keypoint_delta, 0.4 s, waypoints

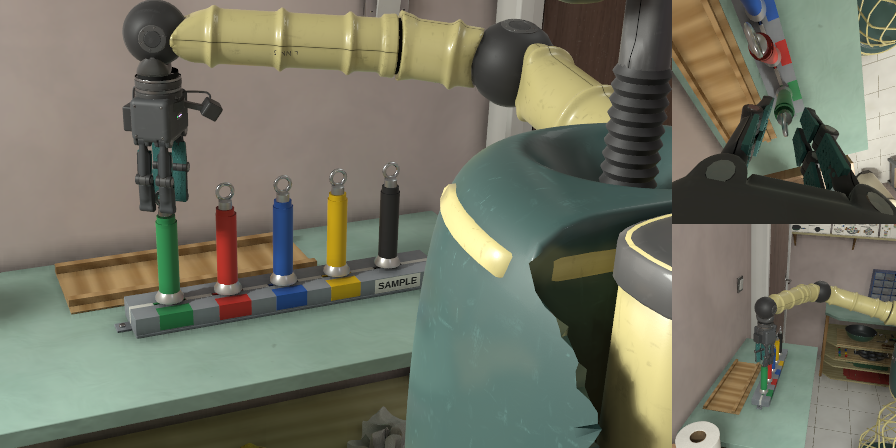R -236 506 1330, 0 100 0, -21 0 -98, 38. Base. Camera 709, 1 38 92, 100 -2 0

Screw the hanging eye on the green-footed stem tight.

R499499499493501463509501538 B500500500
